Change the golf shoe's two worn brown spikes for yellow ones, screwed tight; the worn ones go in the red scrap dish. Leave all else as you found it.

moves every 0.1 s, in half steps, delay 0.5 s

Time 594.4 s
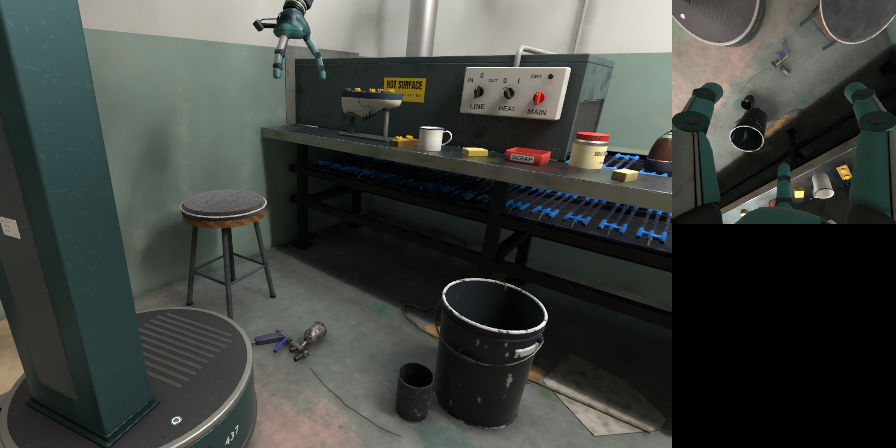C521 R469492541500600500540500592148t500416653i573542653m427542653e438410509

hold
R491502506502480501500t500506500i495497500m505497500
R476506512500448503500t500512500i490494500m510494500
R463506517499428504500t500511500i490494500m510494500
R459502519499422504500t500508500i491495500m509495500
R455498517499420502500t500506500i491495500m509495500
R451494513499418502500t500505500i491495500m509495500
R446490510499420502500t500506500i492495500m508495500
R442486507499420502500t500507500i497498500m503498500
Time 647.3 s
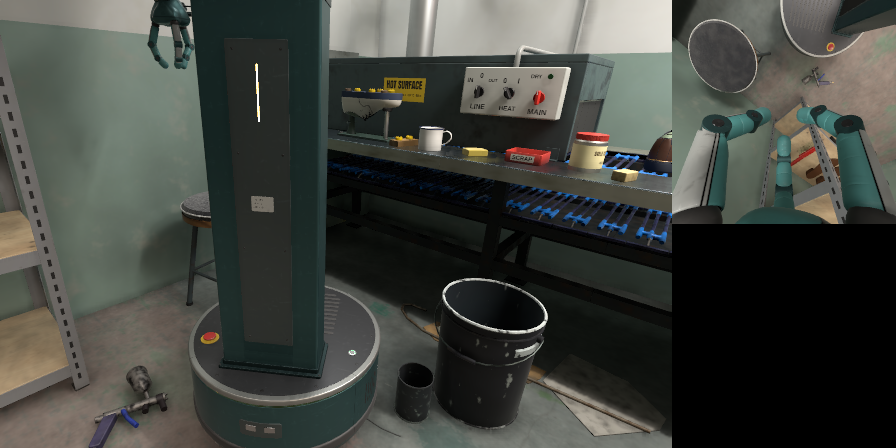C521 R391487538500600500455500411037t500474652i523513652m477513653e446440504

B565496440
B561497443
B555497449
B548498456
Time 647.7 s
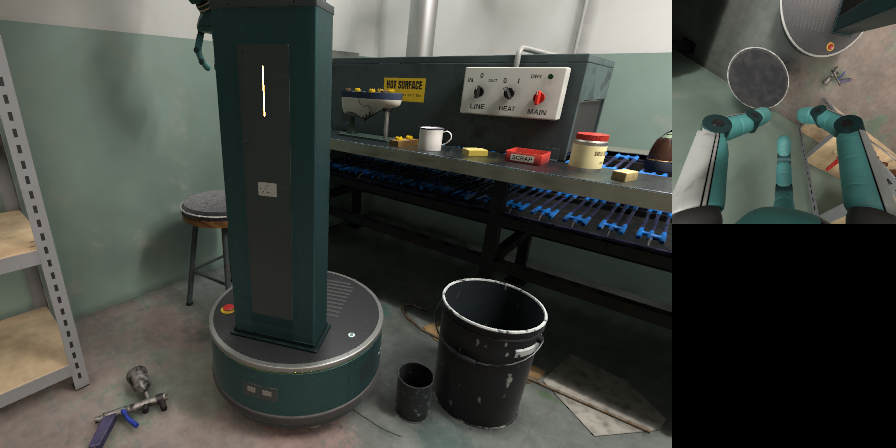C521 R406487572500600500440500420037t500474652i523513652m477513653e456440533

B539498464
B529499474
B518499484
R495498494 B508499493
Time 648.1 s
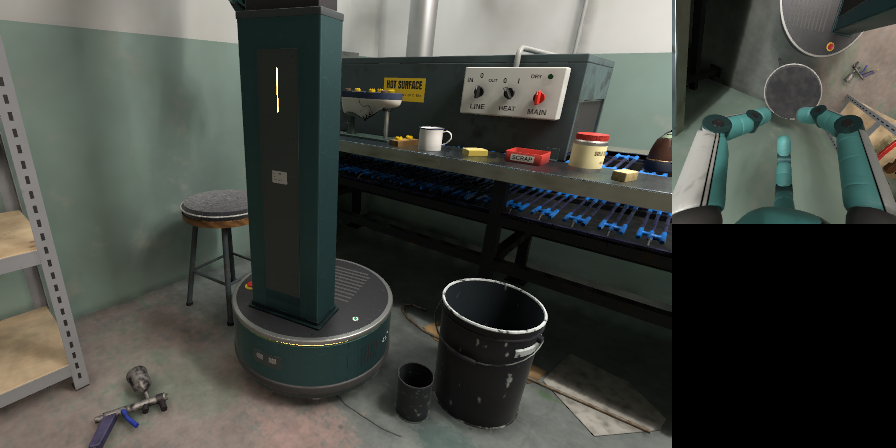C521 R433488614500600500426500433037t500474652i523513652m477513653e472440562

R495498494 B502499493
B502499485
B505499473
B508499462
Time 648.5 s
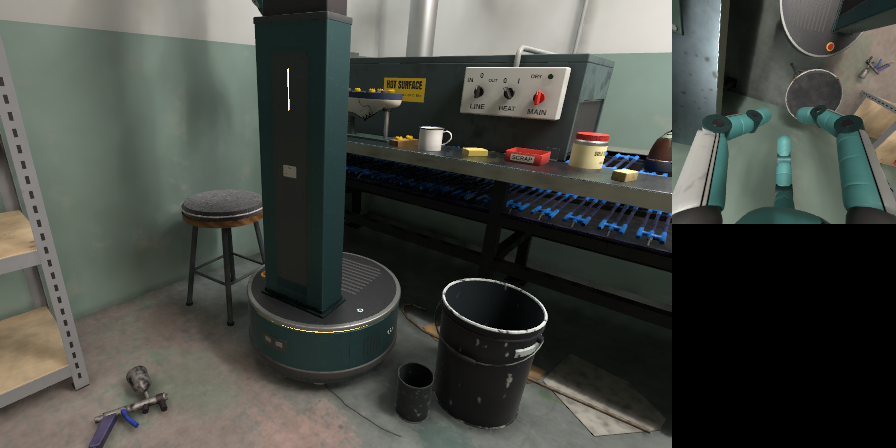C521 R449488631499600500419499441037t500474652i523513652m477513653e485440579

B510499453
R505500504 B511499445
B513499438
B514499432
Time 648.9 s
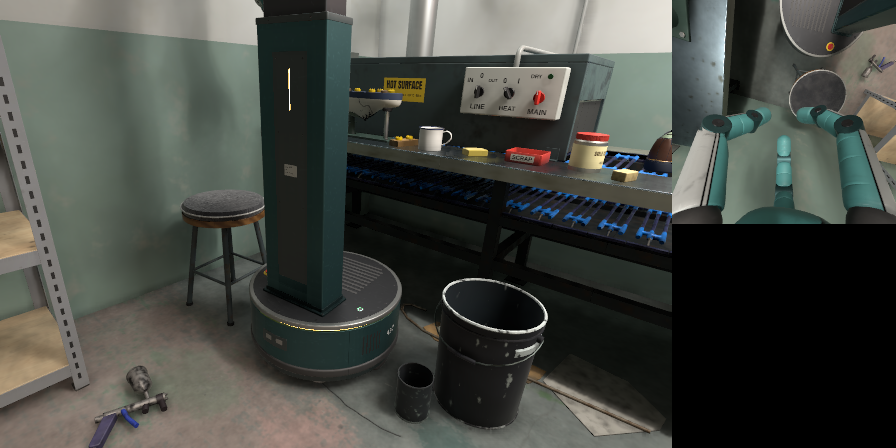C521 R452487634500600500418500443037t500474652i523513652m477513653e487440581

R501500498 B515498426
B515498423
B516498422
B516498422
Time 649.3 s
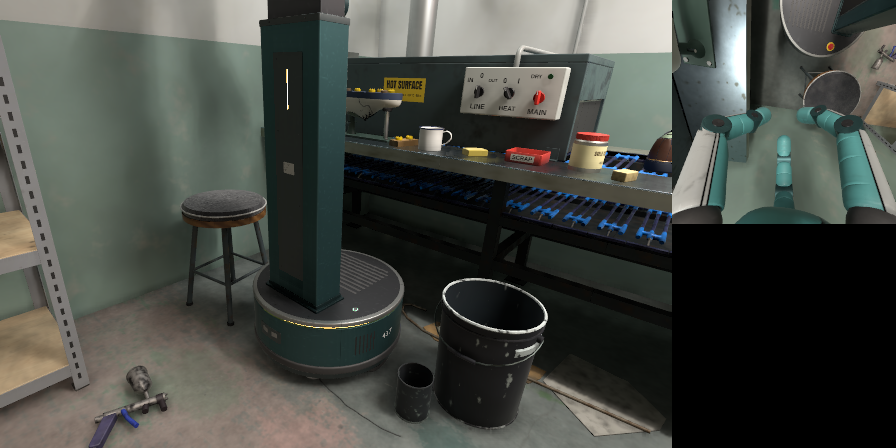C521 R470487644500600500410500457037t500474652i523513652m477513653e494440585

B516498422
B515498425
B514498429
B512498435
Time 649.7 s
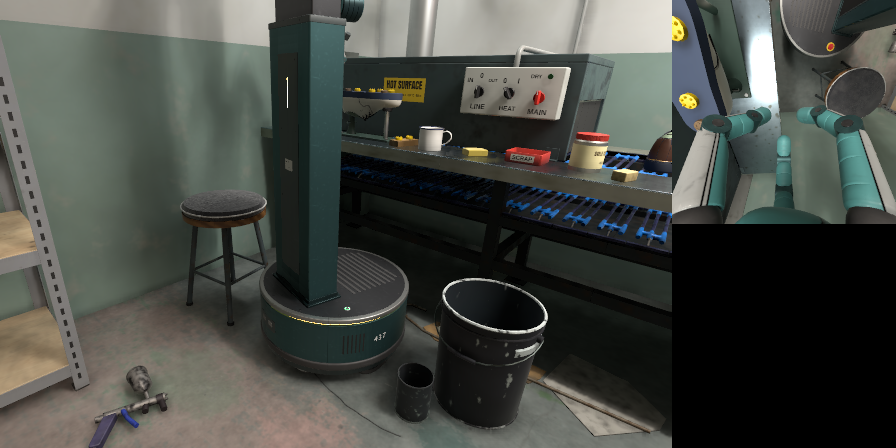C521 R496487652500600500402500478037t500474652i523513652m477513653e507440589

B511498441
B510498449
B508499458
B506499468
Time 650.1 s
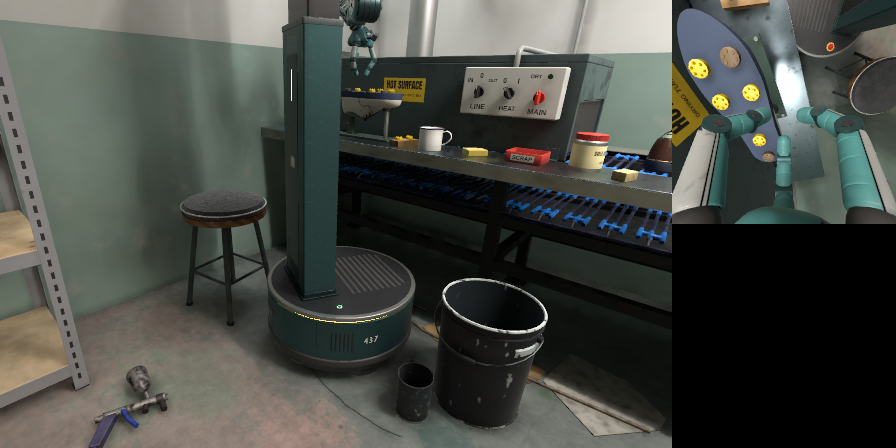C521 R525487654500600500400500501037t500474652i523513652m477513653e521440591

R497500500 B504499477
B502499488
R496500502
hold
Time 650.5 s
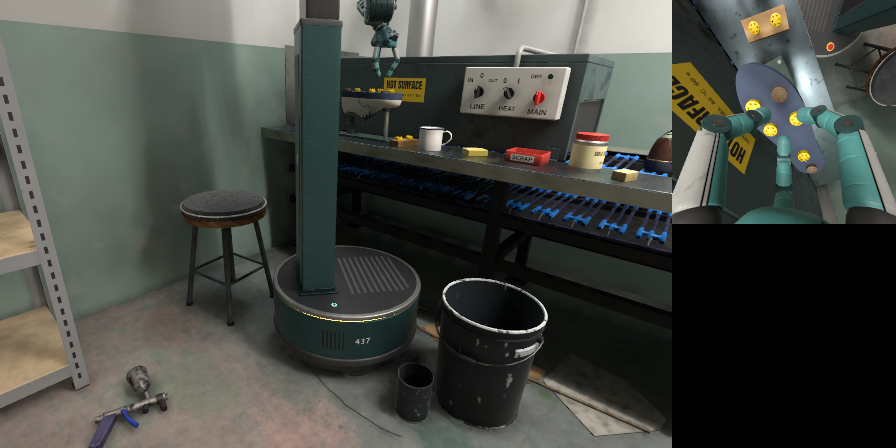C521 R544487651500600500401500517037t500474652i523513652m477513653e532440589

hold
R501498498500498500500
hold
R501500498
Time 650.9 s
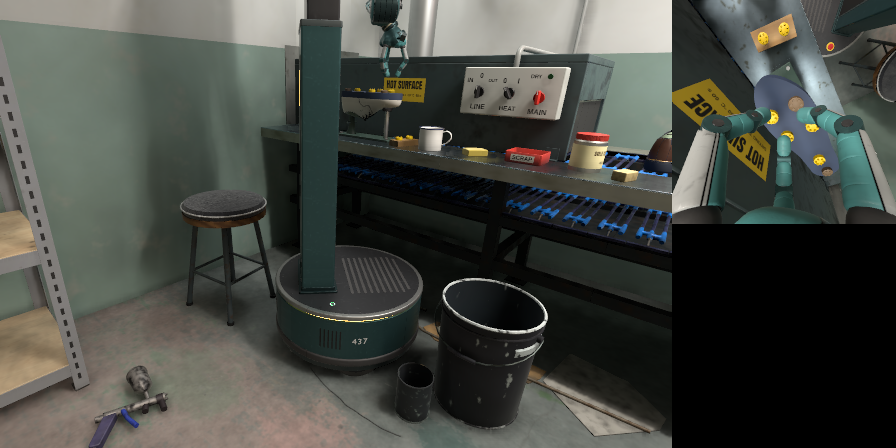C521 R552488650500600500403500523037t500474652i523513652m477513653e536440588

hold
hold
R494514498500508500500
R488528496500514500500
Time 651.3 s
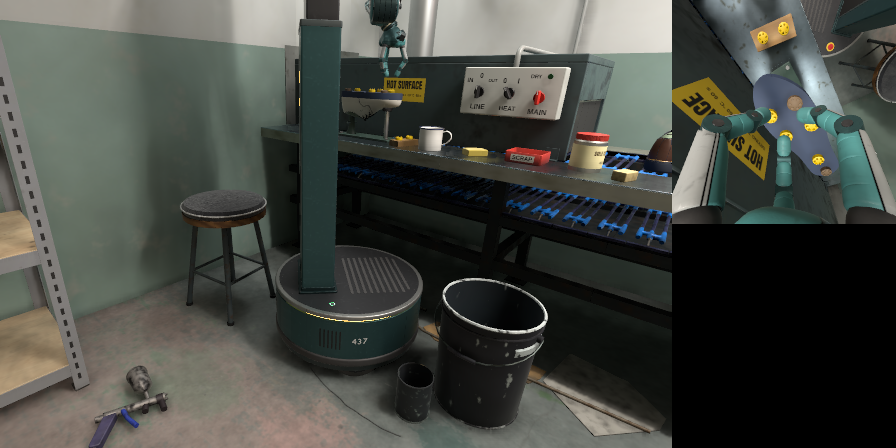C521 R552487650500600500403500523037t500474652i523513652m477513653e535440588

R484534495500518500500
R482536494500518500500
R486536495500518500500
R489532494500518500500
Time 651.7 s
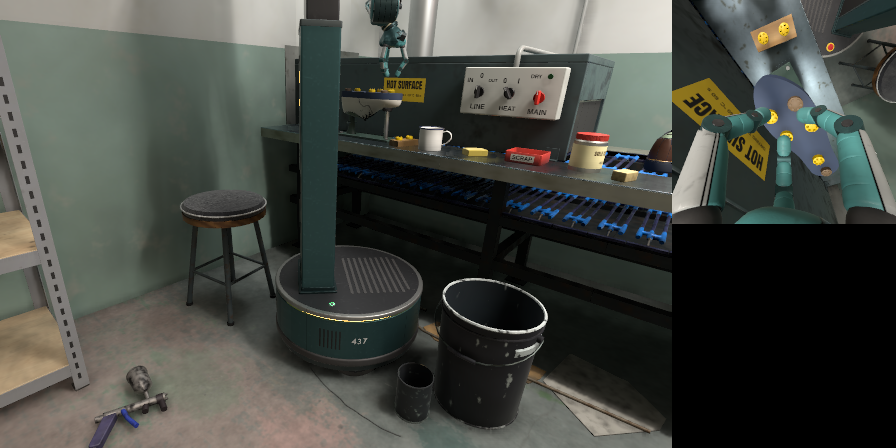C521 R552488650500600501403500523037t500474652i523513652m477513653e536440588

R492526497499518502500
R496522499500518500500
R500518500
R500512500t500503500i499499501m503498500
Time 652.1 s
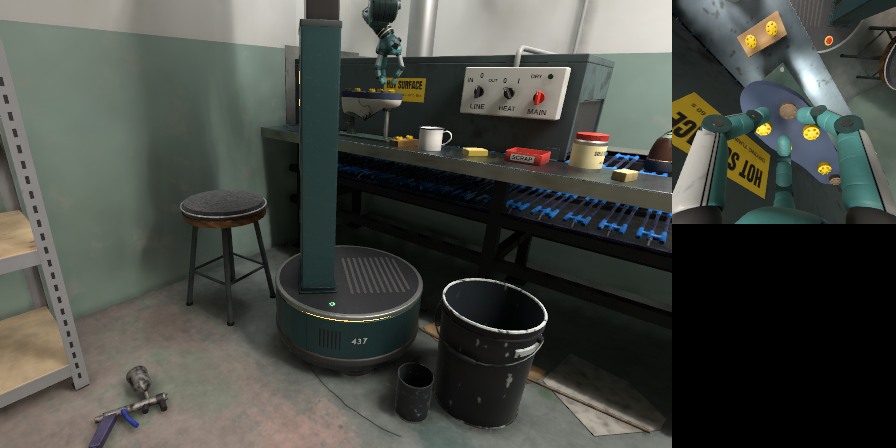C521 R548495648500600500407500536037t500474652i523513652m477513653e535440589

R500506500t500505500i497498501m505497500
Rt500505500i496498500
Rt500505500i500500499m505497500
Rt500505500i501501500m505497500
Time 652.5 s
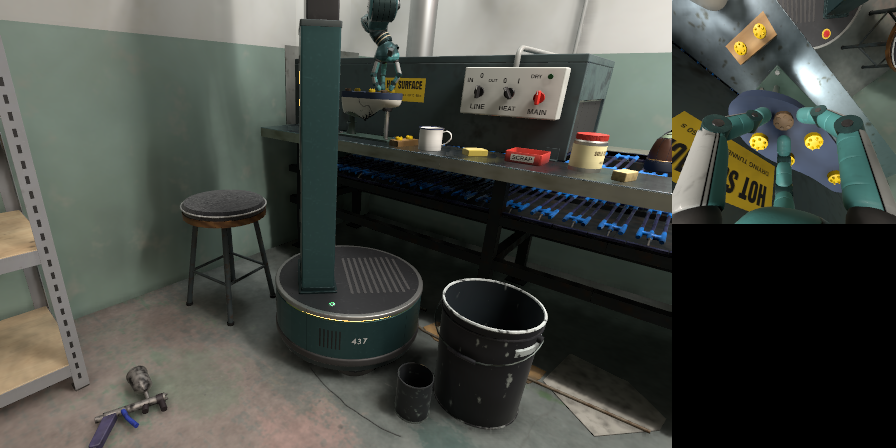C521 R547500648500600500411500547037t500474652i523513652m477513653e534440590

Rt500501500i499499500m502499499
Rt500506496i490494496m509495495
Rt500512494i483490492m516491491
Rt500511495i487492494m514492492
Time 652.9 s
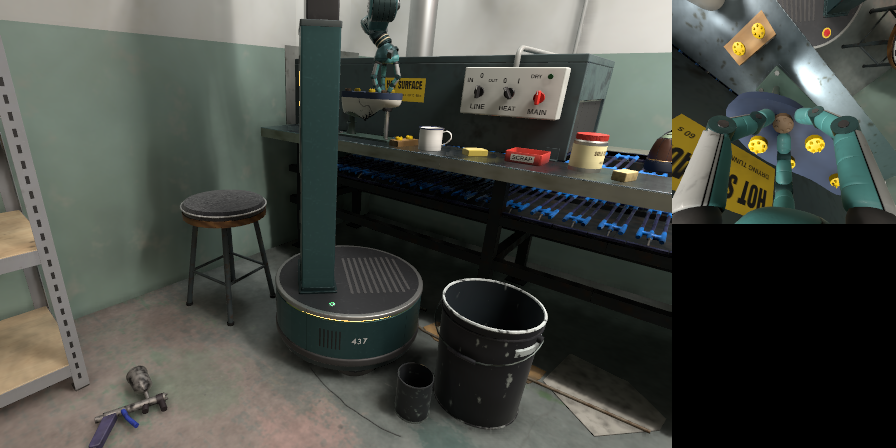C521 R547502648500600500412500547028t500479652i520512653m481511653e534440590

Ri491495496
Rm514492493
hold
hold
